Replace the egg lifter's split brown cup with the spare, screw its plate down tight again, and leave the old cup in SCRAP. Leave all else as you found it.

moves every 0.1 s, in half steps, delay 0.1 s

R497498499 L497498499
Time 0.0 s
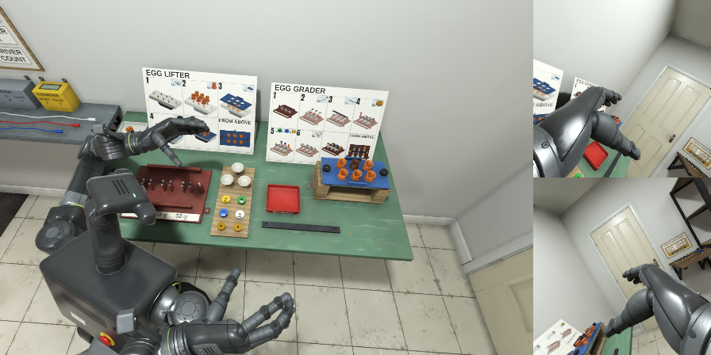C555 R504624278559512580576457451096t515488623i521606624m504606625r487607622l472604602e495676202 L458630367587506451452536420096t515512623i521394624m504394625r487393622l472396602e357687406

R497494499 L497494499
R496488495e496490495 L496486495e510498497
R494478494502500499500e495478491 L494476494502500499500e514496491
R494468494e495464485 L493466492e510488486
R494462495e495454483 L494460495e505480482
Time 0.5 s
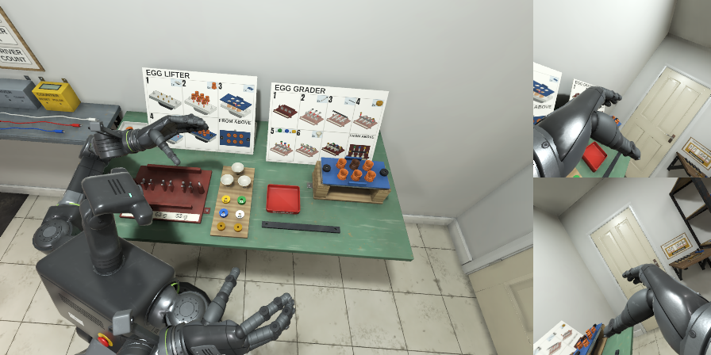C555 R504620277559511580576457450096t515488623i521606624m504606625r487607622l472604602e494672201 L458625366587507451452537420096t515512623i521394624m504394625r487393622l472396602e359686405

R496454495e491446480 L497450497e504470480
R493444492501500497500e487442479 L497444497e506464479
R488438481505500496500e486446477 L497446499e504464480
R482436470507500496500e486454477 L498450501e500464479
R480440464508500498500e488460476 L498454501501500497500e496464480
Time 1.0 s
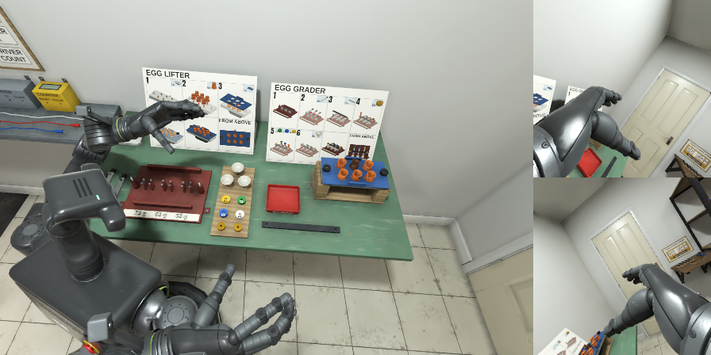C555 R502608274559509580575457449096t515488623i521606624m504606625r487607622l472604602e492661196 L457613365587507450452537421096t515512623i521394624m504394625r487393622l472396602e360679401

R480442464507500496500e489464478 L498456501e494464481
R481442466507500496500e489464478 L499456503500500500500e496462480
R481442466507500496500e489464478 L499454503e498462482
R482444468508500498500e491464480 L499456503e496462482
R483448472508500498500e492466482 L499460503e496464482
